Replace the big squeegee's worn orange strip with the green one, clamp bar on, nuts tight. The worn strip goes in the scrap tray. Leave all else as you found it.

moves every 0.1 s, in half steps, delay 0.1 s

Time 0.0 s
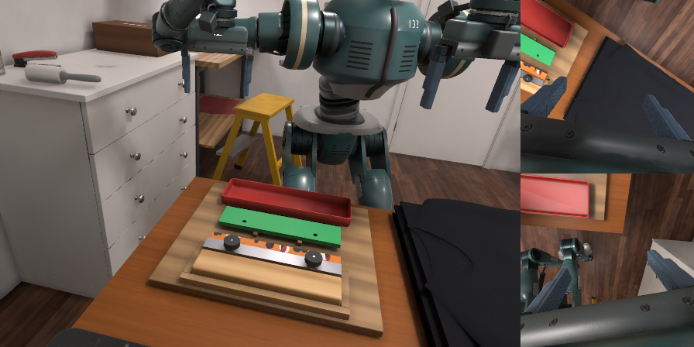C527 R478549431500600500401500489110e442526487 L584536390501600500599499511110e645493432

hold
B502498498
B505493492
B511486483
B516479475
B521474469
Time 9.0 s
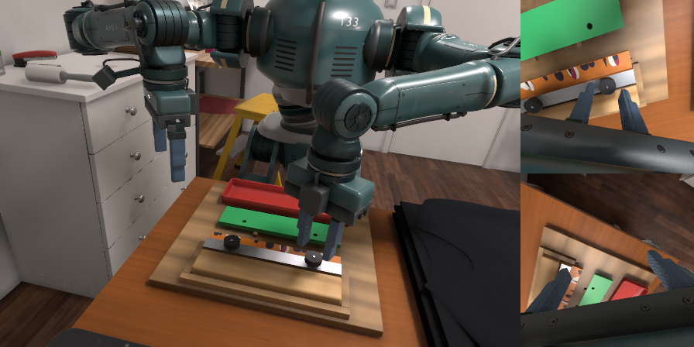C527 R465567381500600500454500589110e414524436 L526584352500600500575500434035e595519380

L500528500
L500526502
hold
L500506500
L500500500498500502500
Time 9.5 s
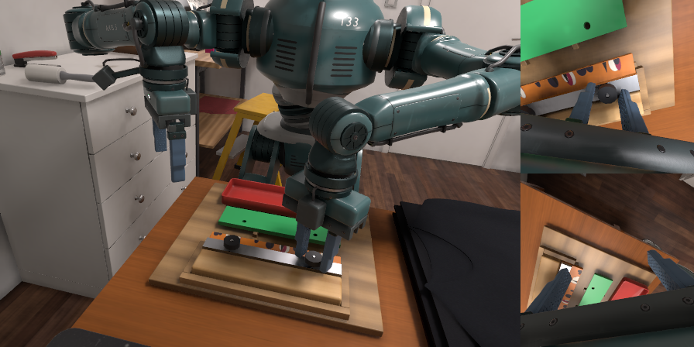C527 R465567381500600500454500589110e414524436 L526590352500600500575500434035e594522380

L500500500
L500500500500500500500
hold
L500500500
L500500500500500500481
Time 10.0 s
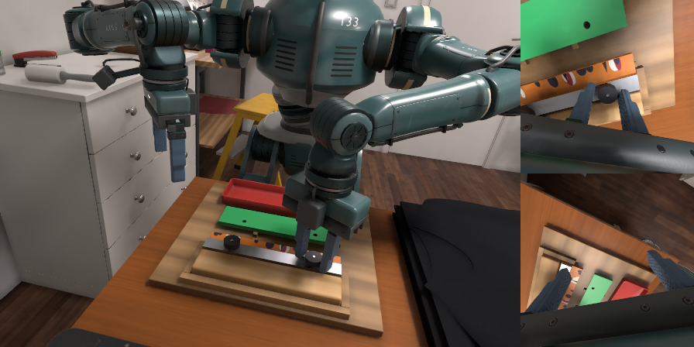C527 R465568381500600500454500589110e414524436 L526590352500600500575500434035e595522380

hold
hold
L500500500
L500500500500492500500
L500500500500454500500
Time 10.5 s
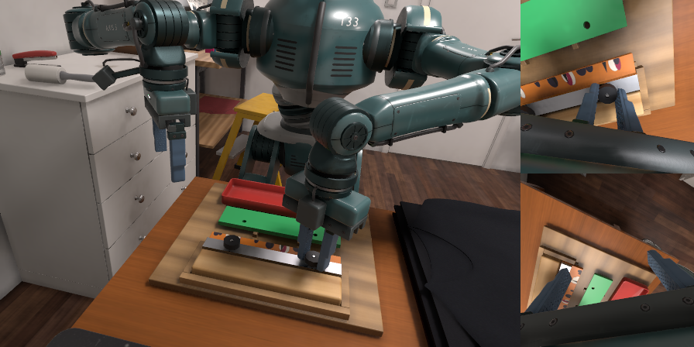C527 R465567381500600500454500589110e414524436 L526590352500600500575500434025e595522380

L500500500500412500500
L500500500500390500500
L500500500500384500500
L500500500500384500500
L500500500500384500500e498494498
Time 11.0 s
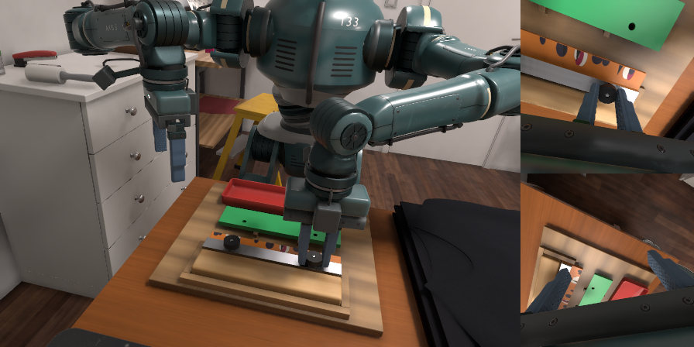C527 R465567381500600500454500589110e414524436 L526590352500600500600500501024e594522380

L498500500500384500500
L498500500500384500500
L500500500500384500500
L500500500500384500500
Re500500500 L500500500500384502500e500492500
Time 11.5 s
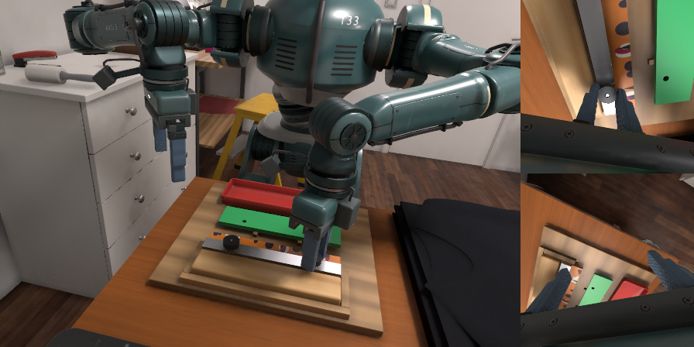C527 R465568381500600500454500589110e414524436 L526590352501600500549500587024e594521380

L498500500500384502500
L498498500500386500500
L498498500500384500500
L498498500500384500500
L498498500500386502500
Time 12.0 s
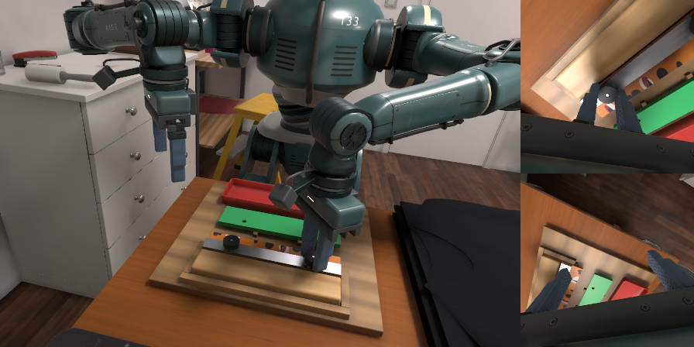C527 R465567381500600500454500589110e414524436 L526590352501600500449500586024e594519380

L498498500500384502500
L498498498500382500500e498488502
L498498498502384500500
L500498498500384500500
L500498498500384502500
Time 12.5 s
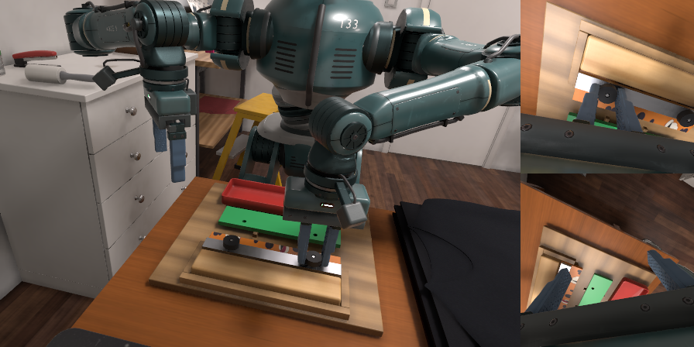C527 R465568381500600500454500589110e414525436 L526590352500600500400500499024e593518380

L500498498500384502500
L500498498500384500500
L500498498500384500500
L500498498500386500500
L500498500500392500500
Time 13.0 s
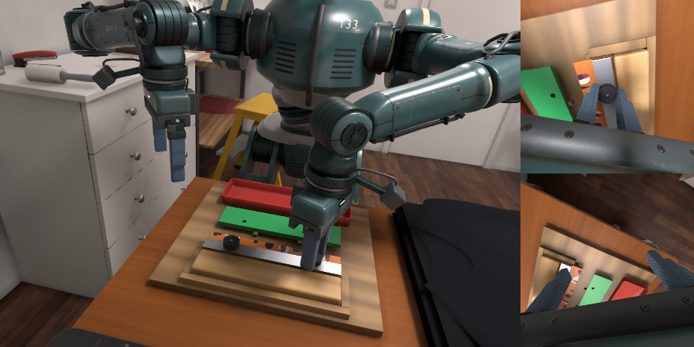C527 R465567381500600500454500589110e414525436 L526590352500600500451500413024e593517380

L500498500500430500500
hold
L500498500500496500500
hold
L500498500500508500511
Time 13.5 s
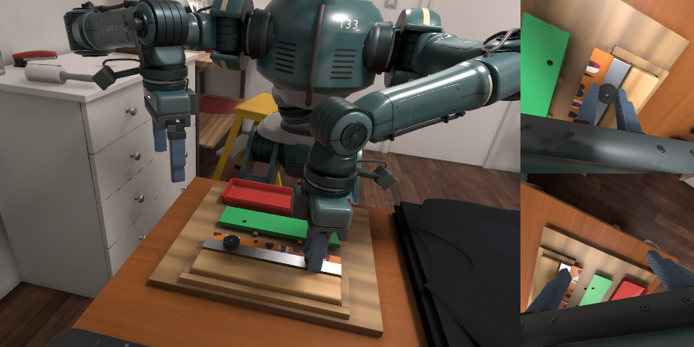C527 R465568381500600500454500589110e414525436 L526590352500600500501500400024e593516380

L500498500500544500500
L502500500500586500500
L502502500500606500500
L500502500500612500500
L500500500500610500500
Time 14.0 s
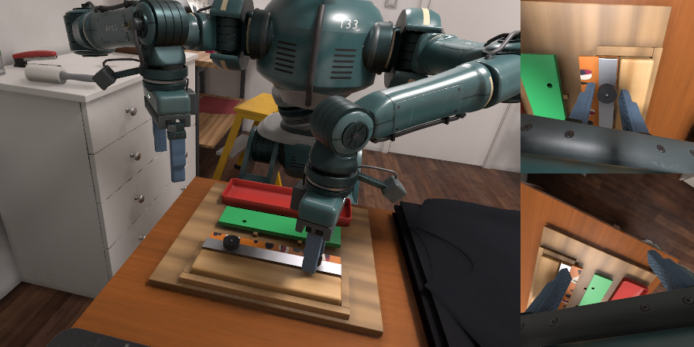C527 R465567381500600500454500589110e414525436 L526589352500600500452500412035e594517380

L500500500500612500500
L500500500500610500500
L500502500500610500500
L500500500498612500500
L500500500498610502500
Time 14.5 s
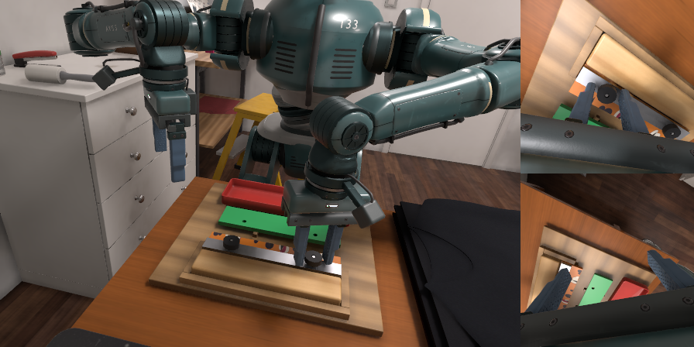C527 R465567381500600500454500589110e414525436 L526590352500600501400500494035e594519380

L500500502500612500500
L500500500500612500500e498500500
L500500500500612500500
L502500500500612500500
L502500500500612500500
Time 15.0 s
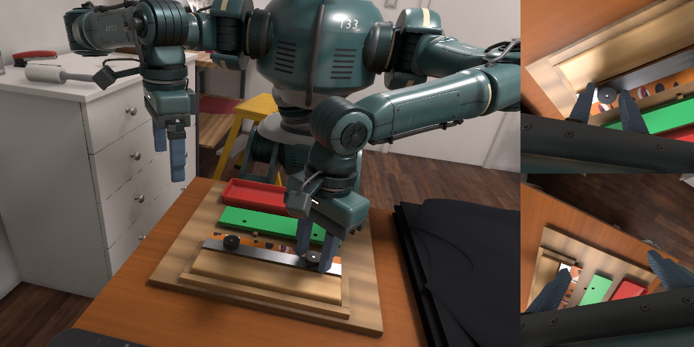C527 R465567381500600500454500589110e414525436 L526589352500600500441500581035e594520380

L500500500500610500500
L500500500500612500500
L498500500500612500500
L500500500500612500500
L500500500500610502500
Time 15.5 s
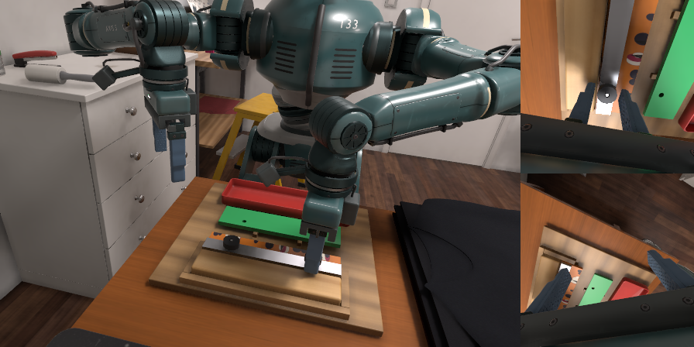C527 R465567381500600500454500589110e414525436 L526589352501600500538500593035e594522380

L500500500500612502500e502498500
L500500500498610500500
L498500500498610500500
R500500500 L500500500500612500500
L500500500500610500500
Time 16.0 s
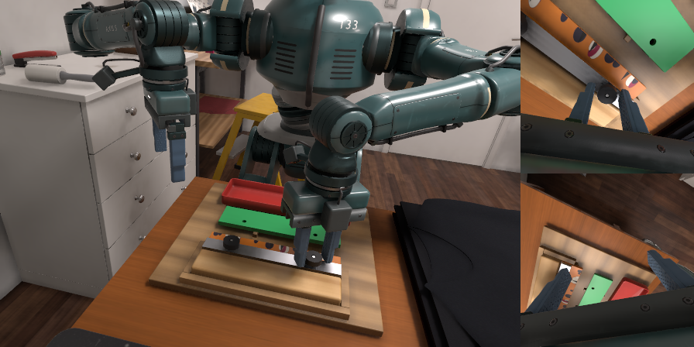C527 R465568381500600500454500589110e414525436 L526590352500600499598500518035e595522380

L500500500500602500500
L500500500500566500500
L500500500500526500500
L500500500
hold
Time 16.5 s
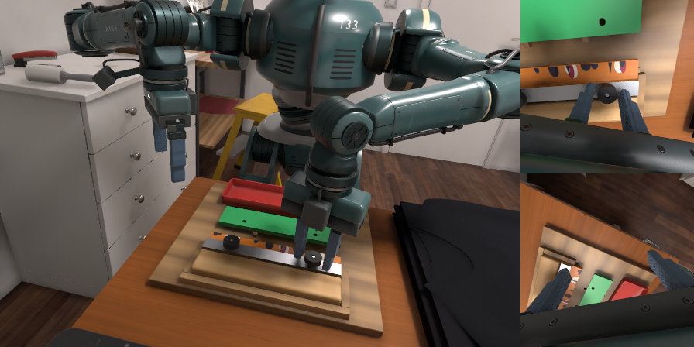C527 R465568381500600500454500589110e414525436 L526589352500600500587500450035e595523380

L500500500500500500487
hold
hold
hold
L500500500500492500500
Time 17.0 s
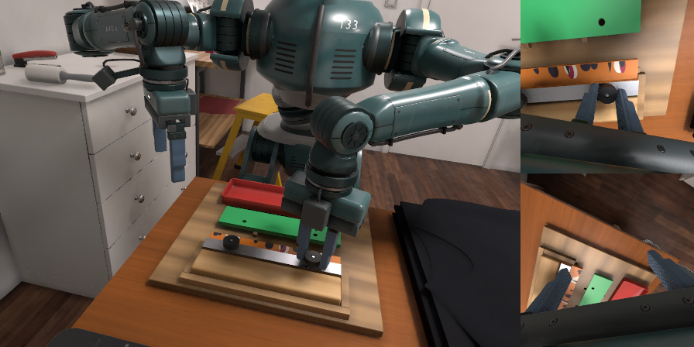C527 R465568381500600500454500589110e414525436 L526589352500600500587500450026e595523380

L500500500500454500500
L500500500500412500500
L500500500500390500500e498494500
L500500500500388500500
L500500500502388500500
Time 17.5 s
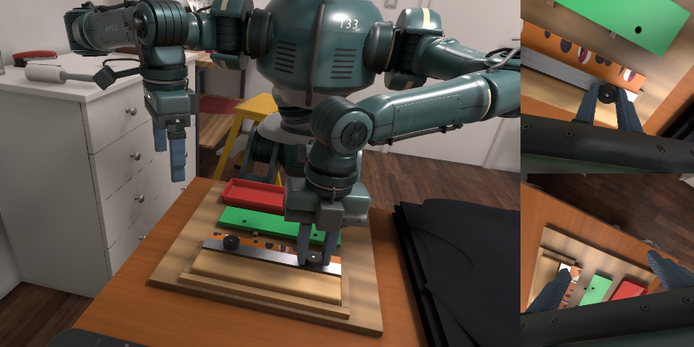C527 R465567381500600500454500589110e414525436 L526589352500600499599500510026e595522380

L500500500502388500500
L500500500500388500500
Re500500498 L500500500500386500500e498490500
L500500500500386500500
L500500500500388500500
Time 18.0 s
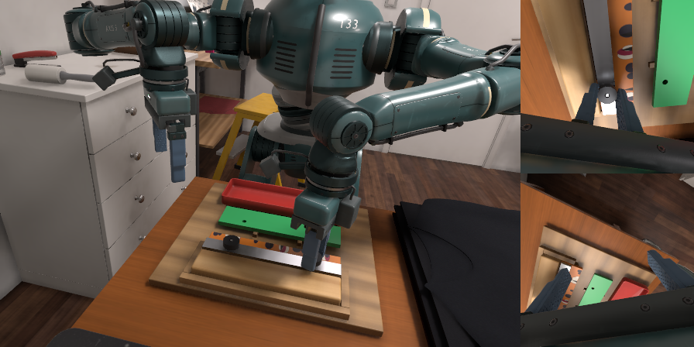C527 R465568381500600500454500589110e414524436 L526589352500600500544500590026e594521380

L500500500502388500500
L500500500502386500500
L500500500502386500500
L500500500500386500500
L500500500500388500500
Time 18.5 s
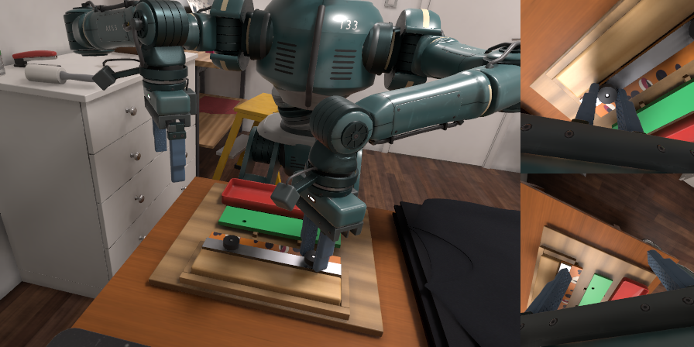C527 R465568381500600500454500589110e414524436 L526589352500600500446500584026e594520380

L500500500502388500500
L500500500502386500500e496492499
L500500500500388500500
L500500500500388500500
L500500500500386500500
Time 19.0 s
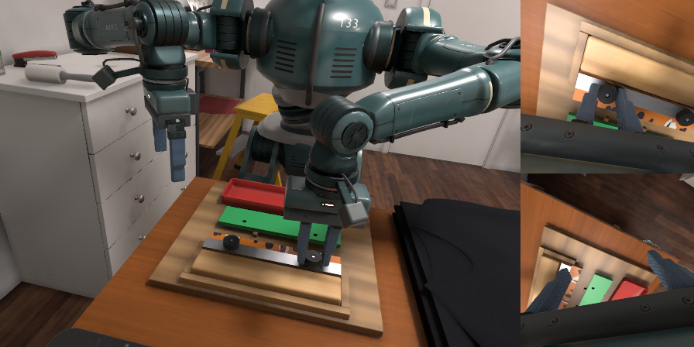C527 R465568381500600500454500589110e414524436 L526589352500600500400500498026e594519380

L500500500500386500500
L500500500502388500500
L500500500502388500500e500486502
L500498500500386500500
L500498500500388500500
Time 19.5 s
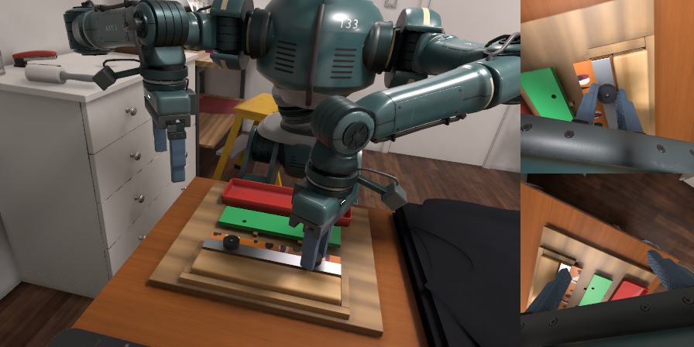C527 R465568381500600500454500589110e414524436 L526589352499600500441500419026e594517380

L500498500500396500500
L500498500500432500500
L500498500500474500500
hold
hold
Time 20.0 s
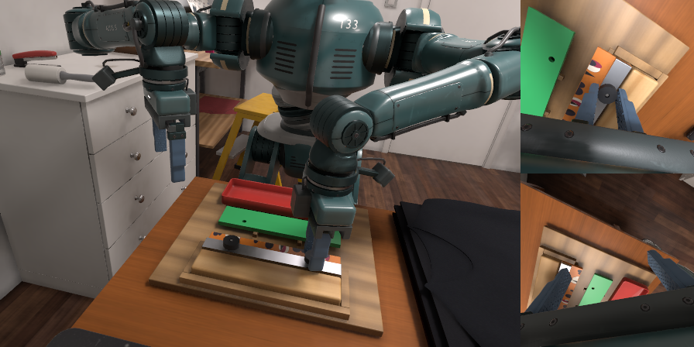C527 R465568381500600500454500589110e414524436 L526589352500600499508499400026e593516380

L500500500500546500510
L500500500500592500509
L500500500500612500500
L500500500500612500500
L500500500500612500500
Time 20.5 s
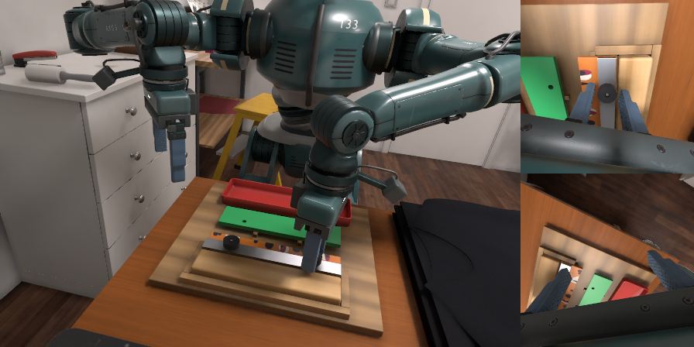C527 R465568381500600500454500589110e414524436 L526589352499600500457500410035e594517380

L500502500498614500500
L500500500498614500500
L502500500500614500500
L502500500500614500500
L500502500500612500500
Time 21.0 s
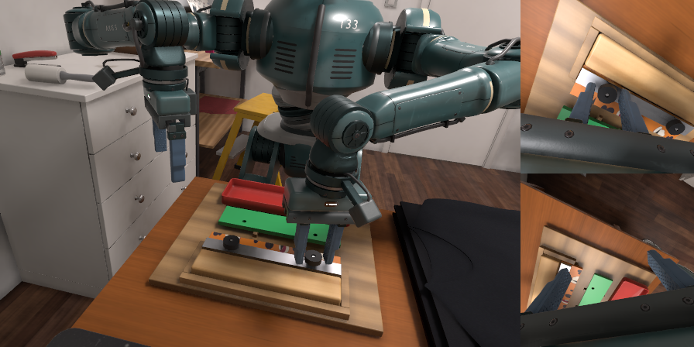C527 R465568381500600500454500589110e414524436 L526589352500600500400500490035e594519380

L498500500498614500500
L498500500498614500500e496500499
L500500500500614500500
L500500500500612500500
L502502500500614500500
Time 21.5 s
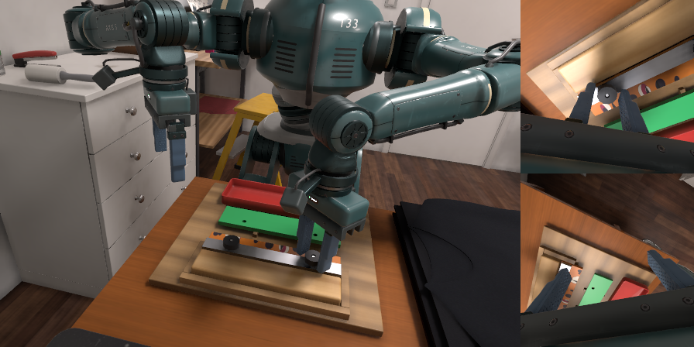C527 R465568381500600500454500589110e414524436 L526589352500600500449500586035e594520380

L500502500500612500500
L500500500500612500500
L500500500500614500500
L500500500500614500500
L500500500500616500500
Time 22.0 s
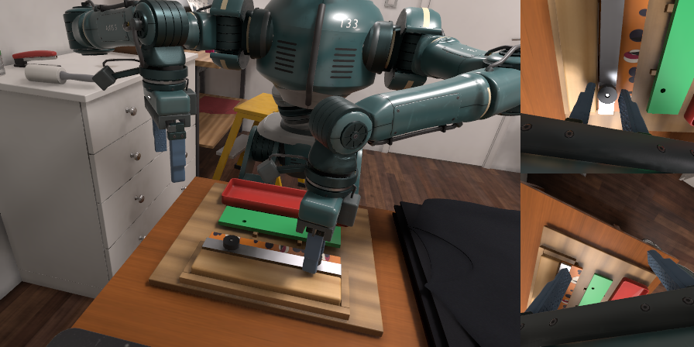C527 R465568381500600500454500589110e414524436 L526590352501600500547500588035e594522380

Re500500498 L500500500500612500500e500496500
L500500500500612500500
L500500500500614502500
L500500500500612502500
L500500500500612500500
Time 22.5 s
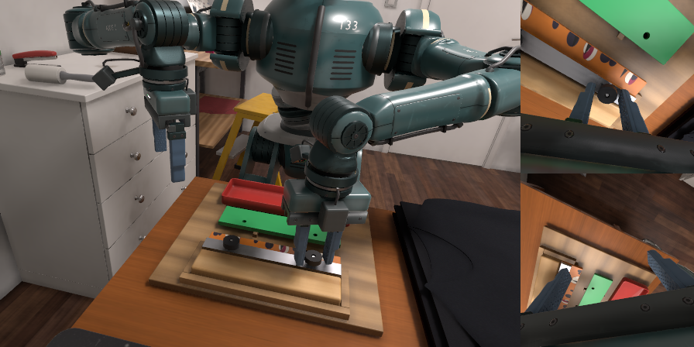C527 R465568381500600500454500589110e414524436 L526590352500600500600500505035e595522380

L498500500498614500500
L500500500498614500500
L500500500500606500500
L500500500500568500500
L500502500500526500500
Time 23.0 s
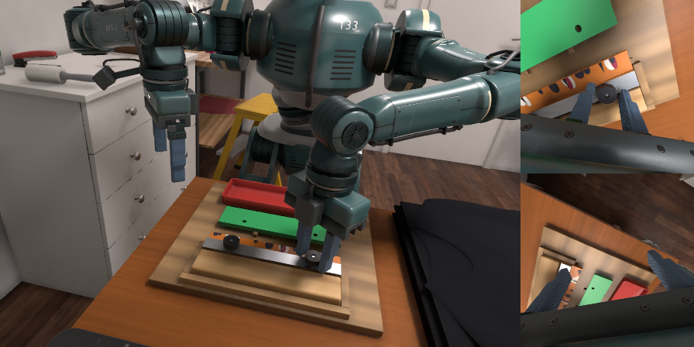C527 R465568381500600500454500589110e414524436 L526589352500600500560500420035e595523380

hold
hold
L500500500500500500488
hold
hold
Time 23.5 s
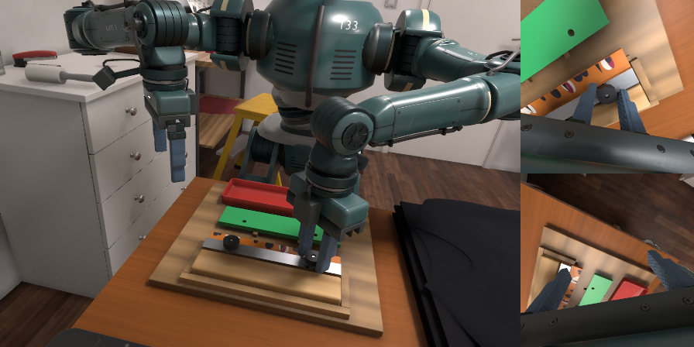C527 R465568381500600500454500589110e414524436 L526590352500600500556500417026e595523380

hold
L500500500500492500500
L500500500500454500500e498494498
L500500500500412500500
L500500500500390500500
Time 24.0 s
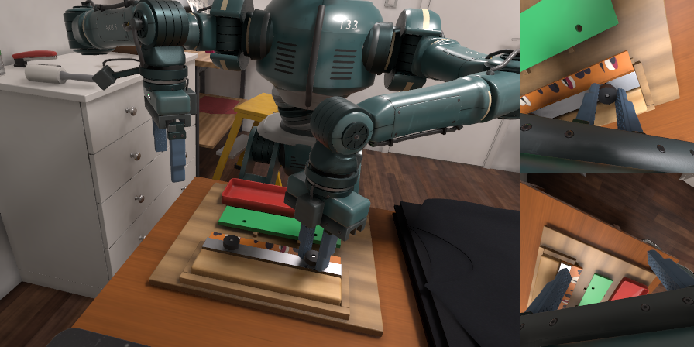C527 R465567381500600500454500589110e414524436 L526590352500600500566500425025e595523380

L500500500500386500500
L500500500502388500500
L500500500502386500500
Re500500498 L500500500500386500500e498492500
L500500500500386500500
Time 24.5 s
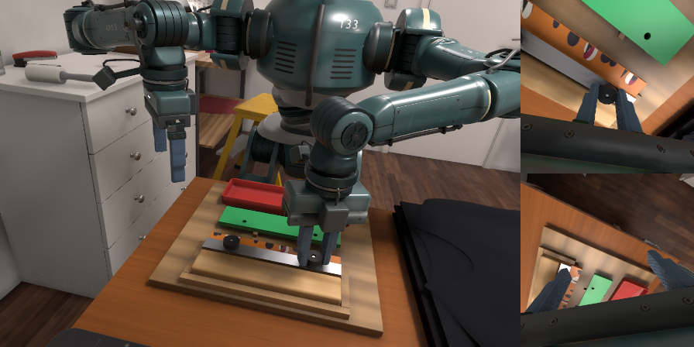C527 R465568381500600500454500589110e414524436 L526590352500600500596500527025e595523380

L500498500500388500500
L500498500502386500500
L500498500502386500500
L500498500500386500500
L500498500500384500500
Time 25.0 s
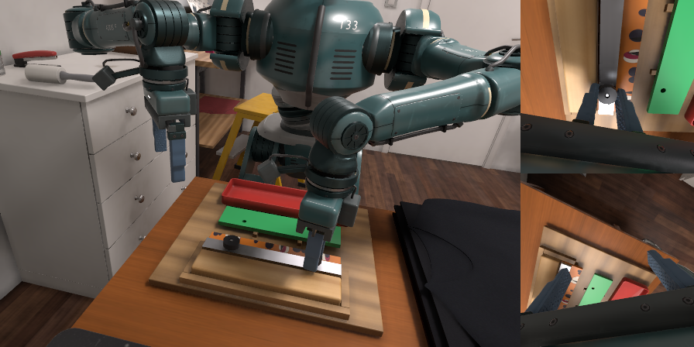C527 R465568381500600500454500589110e414524436 L526590352500600500528500596025e594521380

L500498500500386500500e496490499
Re500506500 L500498500500388500500
L500498500500386500500
L500498500500386500500
L500498500500386500500
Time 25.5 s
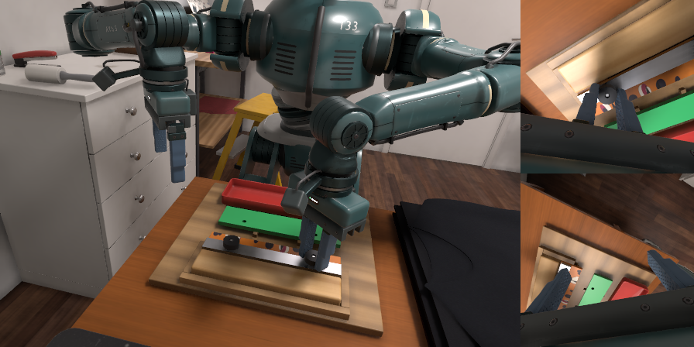C527 R465568381500600500454500589110e414525436 L526589352500600500432500573025e594520380

L500498500502386500500e496492499
L500498500502386500500
L500498500500386500500
L500498500500388500500
L500498500500386500500
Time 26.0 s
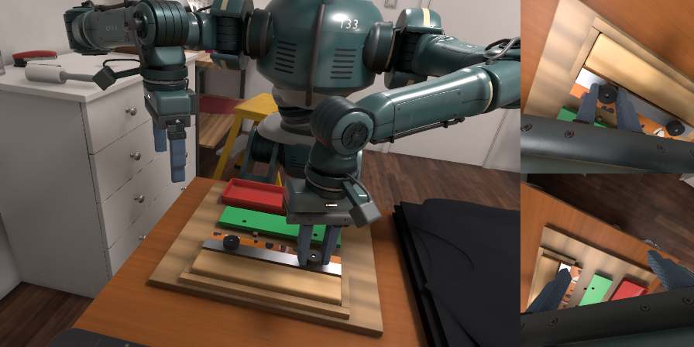C527 R465568381500600500454500589110e414524436 L526589352500600500402500479025e594519380

L500498500500386500500
L500498500500386500500e498486502
L500498500500386500500
L500498500502386500500
L500498500502394500500
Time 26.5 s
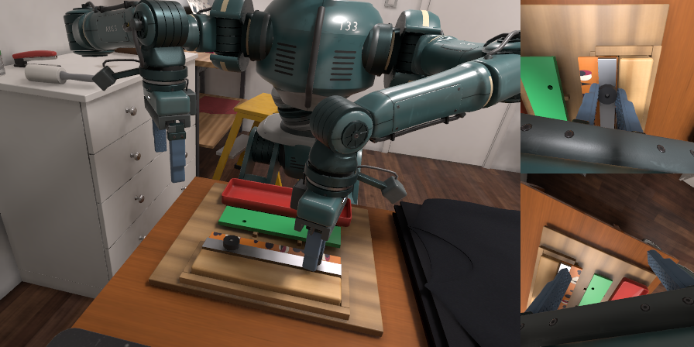C527 R465568381500600500454500589110e414525436 L526589352500600500467500405025e594517380

L500498500500432500500
hold
L500498500500496500500
hold
L500498500500506500510
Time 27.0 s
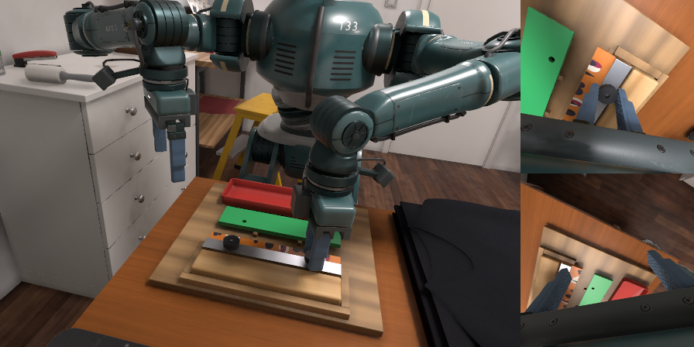C527 R465568381500600500454500589110e414525436 L526589352500600500507500400025e593516381

L500498500500544500500
L500500500500586500500
L500502500500606500500
L500500500500610500500
L500500500498612500500
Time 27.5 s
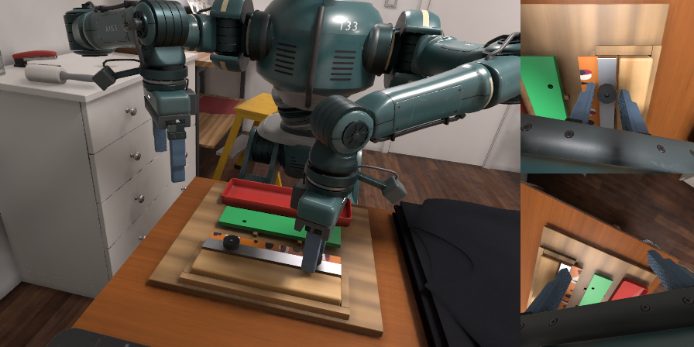C527 R465568381500600500454500589110e414525436 L526589352500600500449500414035e594517380

L502502500498612500500
L500500500500612500500
L500500500500612500500
L500500500500610500500e500498500
L500500502500610500500
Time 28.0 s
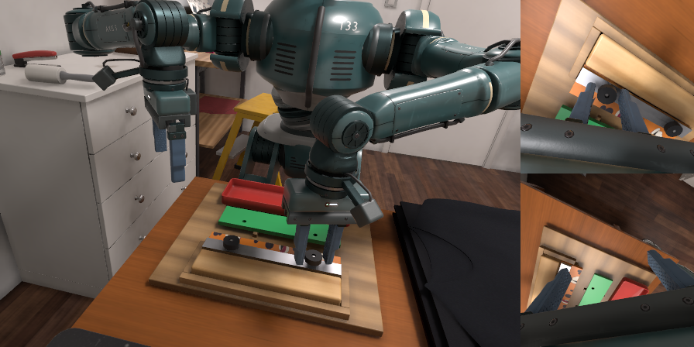C527 R465568381500600500454500589110e414525436 L526589352500600500400500497035e594519380

L500500500500612500500
L500502500500612500500
L500500500500612502500
L500500500500612500500
L500500500498610500500
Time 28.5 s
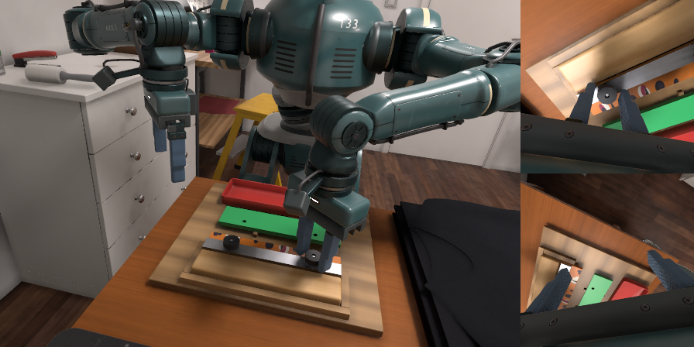C527 R465568381500600500454500589110e414524436 L526589352500600501445499583035e594520380

L500500500498610500500
L500500500500612500500
L500500500500612500500
L500500500500612500500
L500500500500610500500
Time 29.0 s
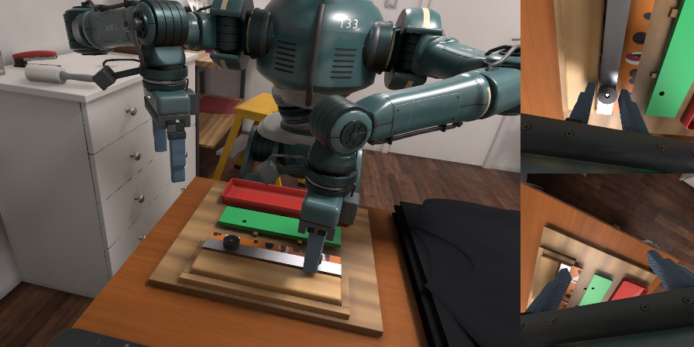C527 R465568381500600500454500589110e414524436 L526589352500600500541500591035e594521380

L500500500500610500500
Re500502500 L500500500500612500500e500496500
L500500500500610500500
L500500500500610500500
L500500500500612500500
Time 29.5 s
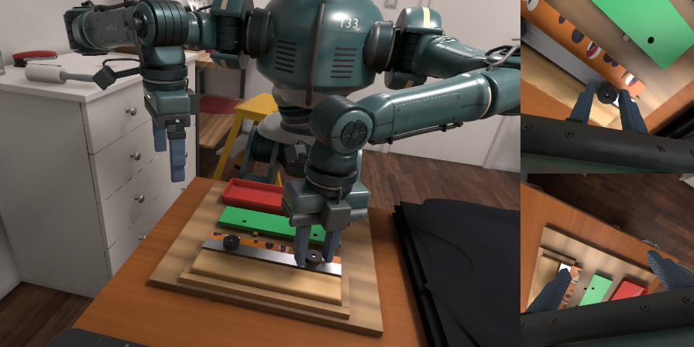C527 R465568381500600500454500589110e414524436 L526589352500600500599500515035e594521380

L500500500500606500500
L500500500500566500500
L500500500500524500500
hold
hold
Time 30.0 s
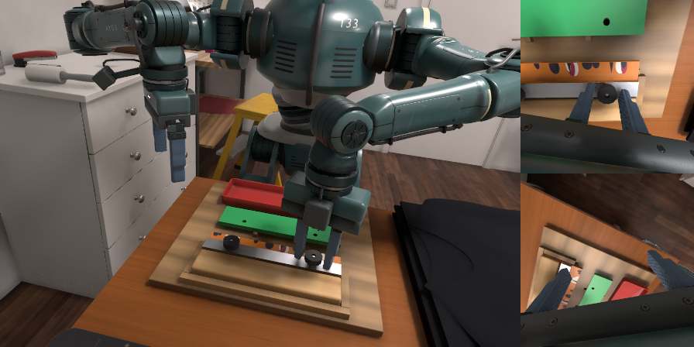C527 R465568381500600500454500589110e414524436 L526589352500600500590500456035e595522380

L500500500500500500488
hold
hold
hold
L500500500500492500500
L500500500500454500496
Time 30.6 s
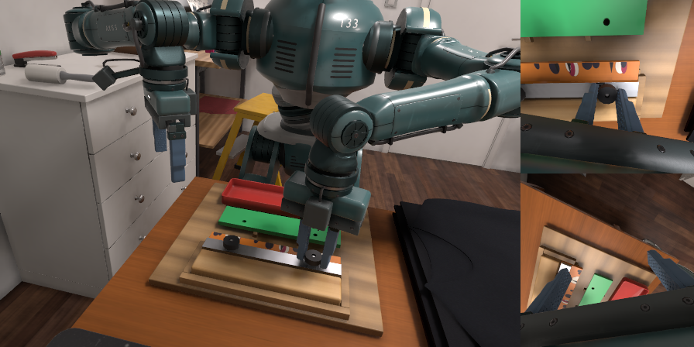C527 R465568381500600500454500589110e414524436 L526589352500600500590500457026e595522380

L500500500500414500500
L500500500500394500500
L500500500500390500500
Re500500498 L500500500500390500500e498492500
L500500500500390500500
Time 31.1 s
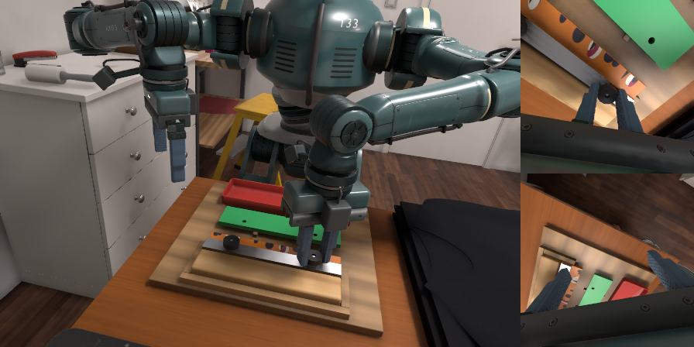C527 R465568381500600500454500589110e414524436 L526589352500600500594500535026e595522380

L500500500500388500500
L500500500502388500500
L500500500502388500500
L500500500500390500500
L500500500500390500500
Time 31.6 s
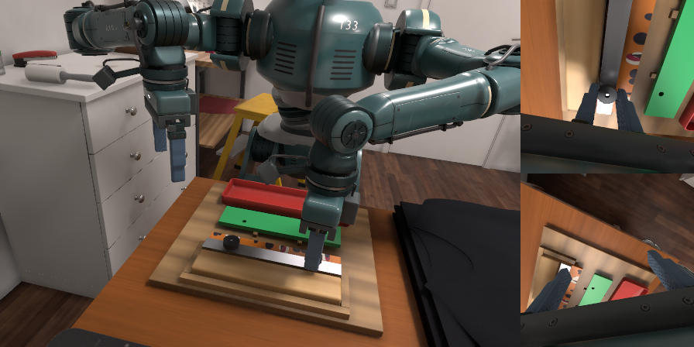C527 R465567381500600500454500589110e414524436 L526589352500600500520500598026e594521380

L500500500500390500500
L500500500500390500500e496492499
L500500500500388500500
L500500500500388500500
L500500500502388500500
